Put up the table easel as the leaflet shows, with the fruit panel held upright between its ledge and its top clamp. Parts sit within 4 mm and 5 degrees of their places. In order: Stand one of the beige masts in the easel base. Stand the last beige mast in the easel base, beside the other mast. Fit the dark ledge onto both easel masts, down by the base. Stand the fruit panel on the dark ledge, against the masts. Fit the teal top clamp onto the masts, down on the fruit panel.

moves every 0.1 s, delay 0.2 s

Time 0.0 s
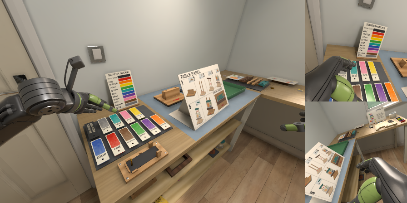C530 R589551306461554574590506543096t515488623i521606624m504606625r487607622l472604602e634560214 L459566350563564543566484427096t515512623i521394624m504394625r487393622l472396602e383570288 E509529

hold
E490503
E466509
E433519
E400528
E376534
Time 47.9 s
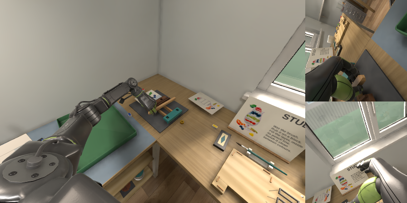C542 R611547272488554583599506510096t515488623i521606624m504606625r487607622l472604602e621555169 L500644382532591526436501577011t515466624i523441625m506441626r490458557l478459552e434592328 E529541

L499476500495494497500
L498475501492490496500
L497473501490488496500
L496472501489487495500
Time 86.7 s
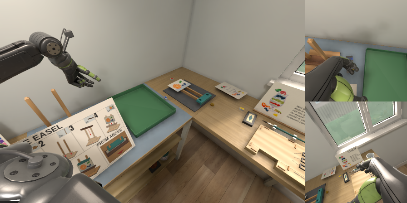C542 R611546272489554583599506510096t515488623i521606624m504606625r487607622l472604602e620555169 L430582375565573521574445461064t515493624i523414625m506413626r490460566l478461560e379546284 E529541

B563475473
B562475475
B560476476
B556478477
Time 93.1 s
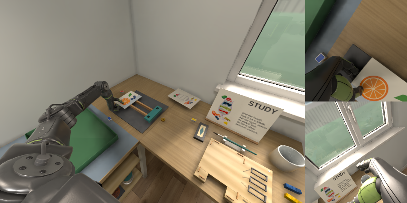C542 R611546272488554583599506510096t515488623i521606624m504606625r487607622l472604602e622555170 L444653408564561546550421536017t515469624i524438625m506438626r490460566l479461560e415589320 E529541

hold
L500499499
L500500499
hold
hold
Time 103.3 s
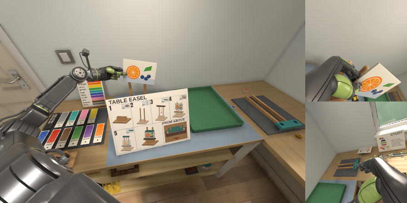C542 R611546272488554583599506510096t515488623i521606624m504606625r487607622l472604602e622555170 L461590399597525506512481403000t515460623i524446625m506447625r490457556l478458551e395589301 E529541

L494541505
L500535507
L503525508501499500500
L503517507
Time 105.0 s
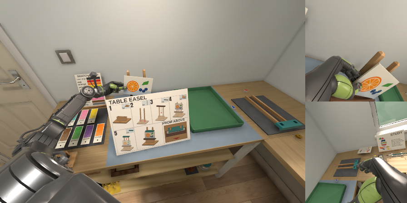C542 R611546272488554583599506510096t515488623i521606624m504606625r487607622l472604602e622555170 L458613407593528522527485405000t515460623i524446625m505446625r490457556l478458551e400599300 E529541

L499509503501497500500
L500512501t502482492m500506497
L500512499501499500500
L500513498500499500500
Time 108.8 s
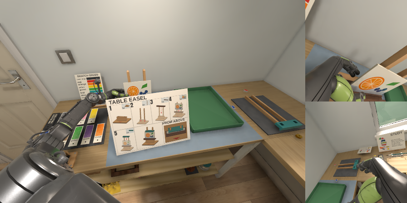C542 R611546272488554583599506510096t515488623i521606624m504606625r487607622l472604602e622555170 L458627407595525519527470409051t515486624i523421625m506420625r490459562l478460556e405605301 E529541

Lr500500502
Lr500500502
Lr500500502
L498498499l500499501
L490497498r500501501
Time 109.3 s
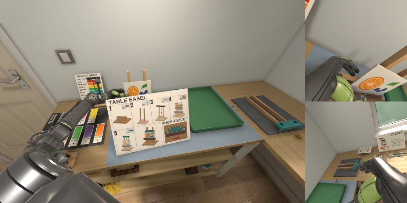C542 R611546272488554583599506510096t515488623i521606624m504606625r487607622l472604602e622555170 L458627407595525519527470408053t515487624i524420625m506420625r490459565l479461559e405605301 E529541

L481496496
L475494495
L473493495e489493495
L479490497499500501500
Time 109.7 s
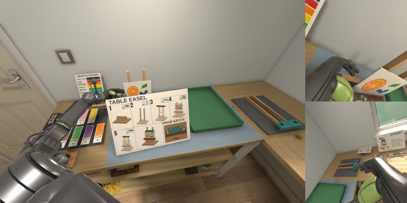C542 R611546272488554583599506510096t515488623i521606624m504606625r487607622l472604602e622555170 L449626406595525519527470409053t515487624i524420625m506420625r490460566l479461559e403604299 E529541

L486486499498500503500
L493475501498501505500
L498465503498500507500
L503455507498499508500
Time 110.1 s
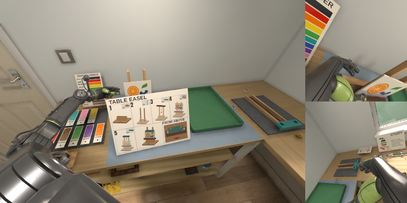C542 R611546272488554583599506510096t515488623i521606624m504606625r487607622l472604602e622556170 L444620406594529518528469409053t515487624i524420625m506420625r490460566l479461559e398597299 E529541

L507450510497498508500
L510448512498498508500
L511449514498497509500
L513450516498495510500e518490526
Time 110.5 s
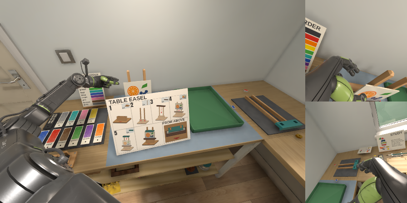C542 R611546272488554583599506510096t515488623i521606624m504606625r487607622l472604602e622556170 L447598412589542519534470411053t515487624i524420625m506420625r490460566l479461559e394581305 E529541

L515450518499494510500e530502532
L518451520499493510500e537498537
L520452520499492511500
L521450517500492512500
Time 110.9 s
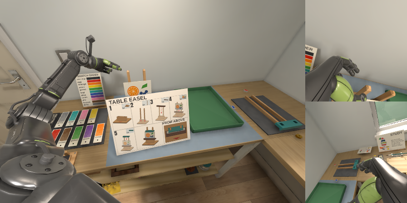C542 R611546272489554583599506510096t515488623i521606624m504606625r487607622l472604602e622555170 L453581419581554524544472415053t515487624i524420625m506420625r490460566l479461559e405579318 E529541

L521450515500492511500
L519454512500492509500
L517459508500493507500
L512468505500495505500
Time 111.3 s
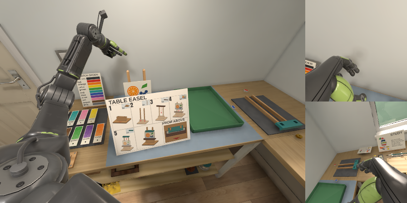C542 R611546272488554583599506510096t515488623i521606624m504606625r487607622l472604602e622555170 L461562426568566532558480421053t515487624i524420625m506419625r490460566l479461559e422568330 E529541

L507478503500497504500
L503489501
hold
hold
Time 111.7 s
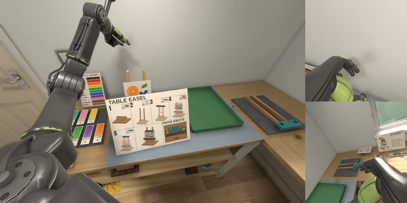C542 R611546272488554583599506510096t515488623i521606624m504606625r487607622l472604602e621555170 L464552428562571535563483424053t515487624i524420625m506420625r490460566l479461559e430561334 E529541

hold
B504498494
B510494483
L502499500 B518488469
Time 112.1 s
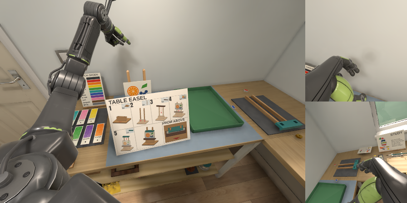C542 R611546272488554583599506510096t515488623i521606624m504606625r487607622l472604602e622555170 L465552428562570535563483424053t515487624i524420625m506420625r490460566l479461559e430561334 E529541

B525484458
B532480447
B536476439
B540472431
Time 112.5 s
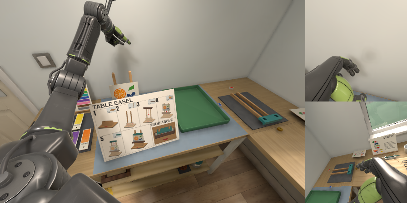C542 R611546272489554583599506510096t515488623i521606624m504606625r487607622l472604602e622555170 L465552428562570535562483424053t515487624i524420625m506420625r490460566l479461559e431561335 E529541

B543470426
B545470423
B545469422
B544469423
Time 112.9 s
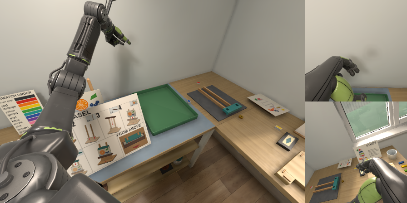C542 R611546272488554583599506510096t515488623i521606624m504606625r487607622l472604602e622555169 L465552428562570535562483424053t515487624i524420625m506420625r490460566l479461559e430561334 E529541

B542470426
B540473431
B536476439
B531480447
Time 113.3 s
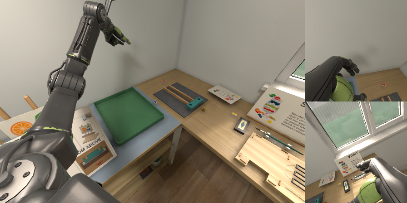C542 R610546272488554583599506510096t515488623i521606624m504606625r487607622l472604602e621555169 L464552428562570535562483424053t515487624i524420625m506420625r490460566l479461559e429561333 E529541

B524484458
B518489469
B511493482
hold
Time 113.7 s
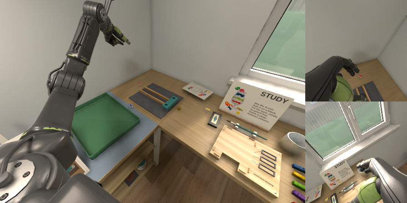C542 R610546272488554583599506510096t515488623i521606624m504606625r487607622l472604602e620555169 L464552428561571535563484424053t515487624i524420625m506420625r490460566l479461559e427561333 E529541

hold
hold
hold
hold
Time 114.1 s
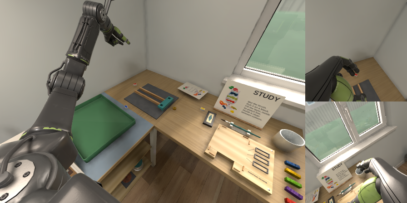C542 R610546272488554583599506510096t515488623i521606624m504606625r487607622l472604602e621555169 L464552428562570535563483424053t515487624i524420625m506420625r490460566l479461559e430561334 E529541

hold
hold
hold
hold
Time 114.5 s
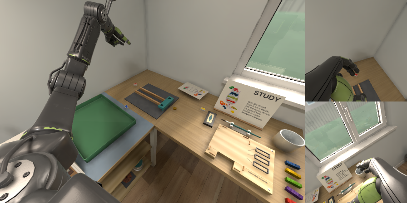C542 R611546272488554583599506510096t515488623i521606624m504606625r487607622l472604602e621555170 L465552429562570535562483424053t515487624i524420625m506420625r490460566l479461559e430561334 E529541

hold
L505507497499500501500
L513516496499499503500
L520525494498498504500
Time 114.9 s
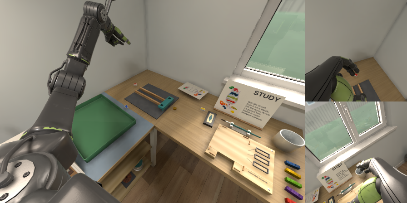C542 R611546272488554583599506510096t515488623i521606624m504606625r487607622l472604602e622555170 L465553428561571535563483424053t515487624i524420625m506420625r490460566l479461559e430561334 E529541

L524531492498498505500
L528537490498497505500
L529541490498497506500
L529542489498498506500
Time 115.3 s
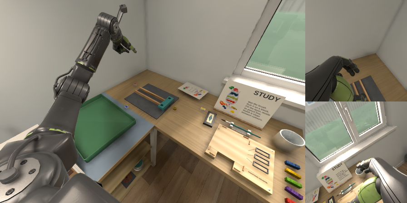C542 R611546272488554583599506510096t515488623i521606624m504606625r487607622l472604602e621555170 L475567425555576535566486427053t515487624i524420625m506420625r490460566l479461559e431569334 E529541

L528543489498498505500
L528543489498497505500e510517499
L527543488499497505500
L526542487499498504500
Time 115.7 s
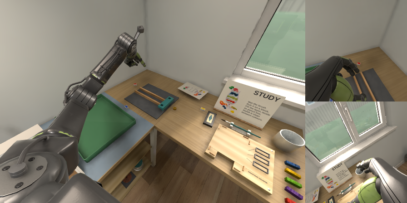C542 R611546272488554583599506510096t515488623i521606624m504606625r487607622l472604602e621555170 L488588420546582535571490430053t515487624i524420625m506420625r490460566l479461559e435577334 E529541

L526543486499498504500
L526543485499498504500
L525543484499499503500
L524543483500499503500
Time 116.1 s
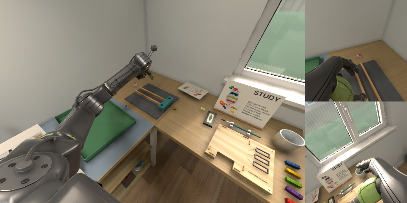C542 R611546272488554583599506510096t515488623i521606624m504606625r487607622l472604602e621555170 L498605415541584535573493432053t515487624i524420625m506420625r490460566l479461559e441586332 E529541

L524543483500498503500e516517495
L525542482500498503500
L524540482500498503500
L521538482
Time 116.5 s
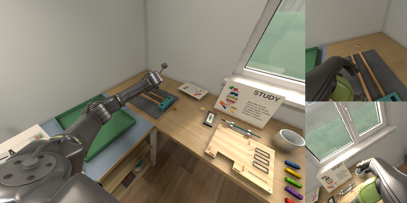C542 R611546272488554583599506510096t515488623i521606624m504606625r487607622l472604602e621555170 L508624408536586536575497434053t515487624i524420625m506420625r490460566l479461559e447594330 E529541

L518532485500499502500
L513525488501499502500
L508516493
L502509496
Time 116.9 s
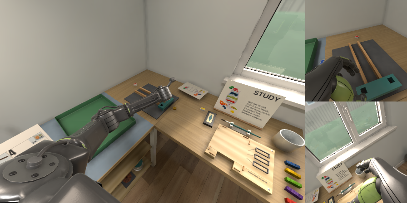C542 R611546272488554583599506510096t515488623i521606624m504606625r487607622l472604602e621555170 L516639401532587538576500435053t515487624i524420625m506420625r490460566l479461559e454601327 E529541

L500502499
hold
hold
hold
hold
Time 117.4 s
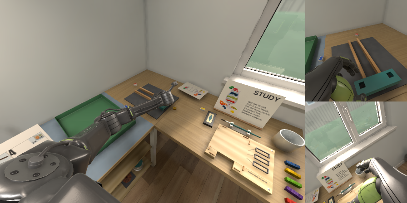C542 R611546272488554583599506510096t515488623i521606624m504606625r487607622l472604602e621555170 L517641400532587538576500435053t515487624i524420625m506420625r490460566l479461559e455602326 E529541

hold
hold
L498499500
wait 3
L500506501
L502513503499500501500e507499500
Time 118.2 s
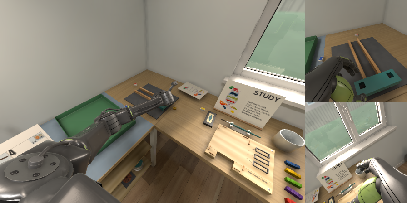C542 R611546272488554583599506510096t515488623i521606624m504606625r487607622l472604602e621555170 L517641401532587538576500435053t515487624i524420625m506420625r490460566l479461559e455602326 E529541

L503518504
L503517504
L503517502
L501512502
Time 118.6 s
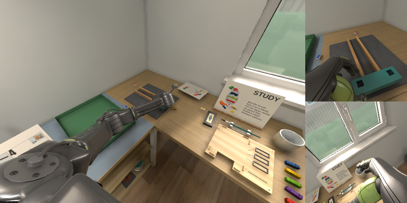C542 R611546272488554583599506510096t515488623i521606624m504606625r487607622l472604602e621555170 L519649402531588537576500435053t515487624i524420625m506420625r490460566l479461559e458602325 E529541

L500506501
hold
hold
hold
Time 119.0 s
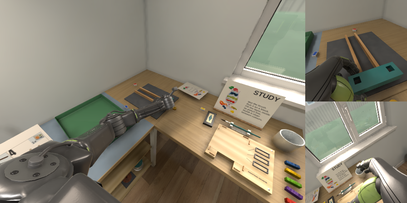C542 R611546272488554583599506510096t515488623i521606624m504606625r487607622l472604602e621555170 L519651403531588537576500435053t515487624i524420625m506420625r490460566l479461560e460603325 E529541

Lt500495500i500505500m500505500
hold
Lm500505500
Lt500496500i500504500m500505500
Li500504500m500505500
Lt500501500i500504500m500502500
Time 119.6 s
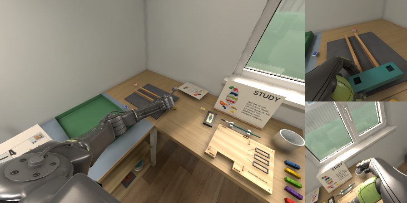C542 R611546272488554583599506510096t515488623i521606624m504606625r487607622l472604602e621555170 L519651403531588537576500435044t515483624i524424625m506424625r490460566l479461559e460603325 E529541

Lt500495500i499501500m500502499
Lt501483497i499506499m500506498r500499498l500500498
Lt502472494i499510498m500511497r500500497
Lt502472492i499513497m499513496l501500497
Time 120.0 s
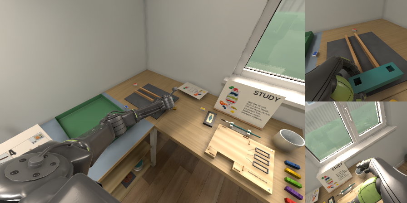C542 R611546272488554583599506510096t515488623i521606624m504606625r487607622l472604602e621555170 L519651403531588537576500435042t515483624i524426625m506427625r490460566l479461559e460603325 E529541

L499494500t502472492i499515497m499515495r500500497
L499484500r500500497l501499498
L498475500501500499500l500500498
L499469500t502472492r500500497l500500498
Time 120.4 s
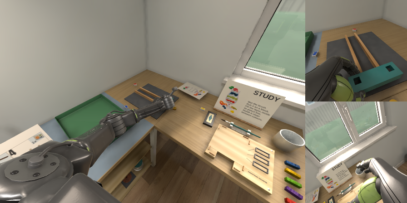C542 R611546272488554583599506510096t515488623i521606624m504606625r487607622l472604602e621555170 L519650403531588537576500435039t515480624i524426625m506427625r490460562l479460556e460603325 E529541

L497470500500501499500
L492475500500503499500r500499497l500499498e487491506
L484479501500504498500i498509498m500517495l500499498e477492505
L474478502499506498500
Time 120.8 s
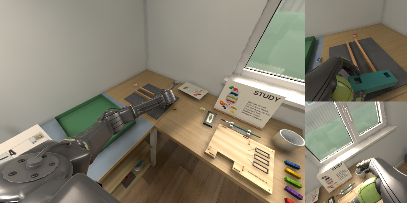C542 R611546272488554583599506510096t515488623i521606624m504606625r487607622l472604602e621555170 L518637403533587537575499434033t516477624i524435624m505425625r490460559l479460554e456600327 E529541

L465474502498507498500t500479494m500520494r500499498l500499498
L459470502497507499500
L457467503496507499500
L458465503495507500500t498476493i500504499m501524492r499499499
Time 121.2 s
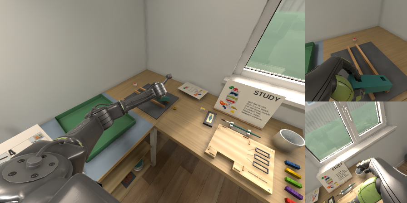C542 R611546272488554583599506510096t515488623i521606624m504606625r487607622l472604602e621555170 L505626404538587531568496427029t517475624i522440623m505423626r490459557l478459551e440595328 E529541

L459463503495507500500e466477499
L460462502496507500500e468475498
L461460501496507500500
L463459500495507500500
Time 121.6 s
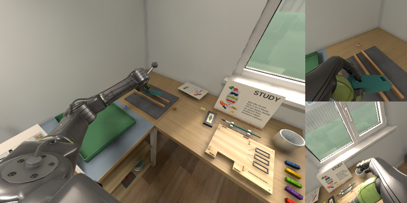C542 R611546272488554583599506510096t515488623i521606624m504606625r487607622l472604602e621555170 L488612406541589521561491421028t517475624i522443622m507423626r490458556l478458551e425586328 E529541

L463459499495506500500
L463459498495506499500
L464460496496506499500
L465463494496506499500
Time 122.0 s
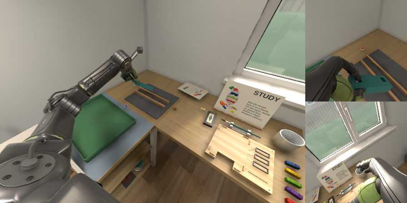C542 R611546272488554583599506510096t515488623i521606624m504606625r487607622l472604602e621555170 L472595405543590510553484416028t517476624i522444622m507423626r490458556l478458551e417577326 E529541

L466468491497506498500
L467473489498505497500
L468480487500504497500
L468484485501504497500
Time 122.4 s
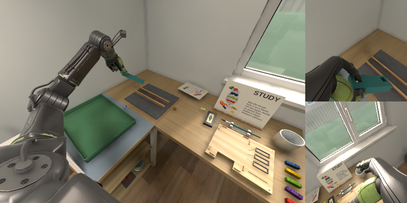C542 R611546272488554583599506510096t515488623i521606624m504606625r487607622l472604602e621555170 L458581402546589503545479413028t517476624i522444622m507423626r490458556l478458551e409571323 E529541

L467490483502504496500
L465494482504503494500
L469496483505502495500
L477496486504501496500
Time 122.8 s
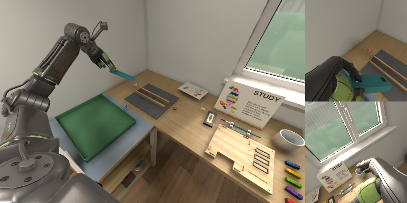C542 R611546272488554583599506510096t515488623i521606624m504606625r487607622l472604602e622555170 L444577396552585503539479410028t516476624i522444622m507423626r490458556l478458551e396566311 E529541

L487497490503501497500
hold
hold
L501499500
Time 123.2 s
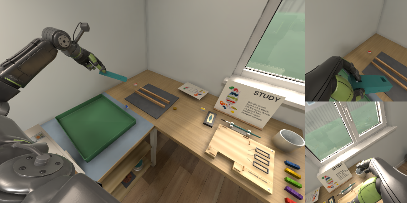C542 R611546272488554583599506510096t515488623i521606624m504606625r487607622l472604602e622555170 L437576393555583506537482409028t516476624i522444622m507423626r490458556l478458551e388556301 E529541

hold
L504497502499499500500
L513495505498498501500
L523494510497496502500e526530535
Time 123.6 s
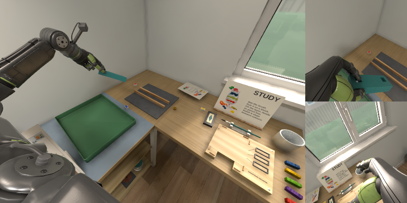C542 R611546272488554583599506510096t515488623i521606624m504606625r487607622l472604602e622555170 L437576393555583506537482409028t516476624i522444622m507423626r490458556l478458551e388557302 E529541

L531493515497494502500
L536492517499494502500
L535496515500494502500
L532500512502494501500
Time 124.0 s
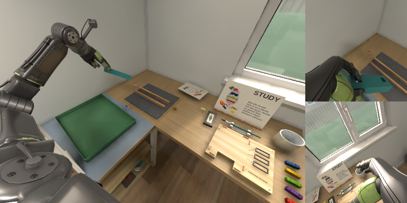C542 R611546272489554583599506510096t515488623i521606624m504606625r487607622l472604602e622555170 L448574398553584506543479412028t516476624i522444622m507423626r490458556l478458551e402568317 E529541

L530505510503495500500
L529511509505495499500
L530516508506495499500
L532522507507494499500t498476493r500499500
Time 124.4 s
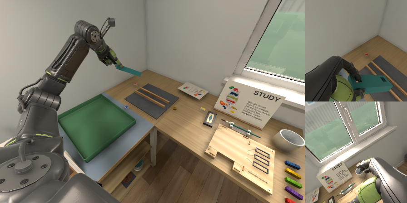C542 R611546272488554583599506510096t515488623i521606624m504606625r487607622l472604602e621555170 L461575403551585513550482416028t516476624i522444622m507423626r490458556l478458551e411572324 E529541

L535528506508494498500
L536534504509494498500
L535536502510494497500
L534538499510495497500
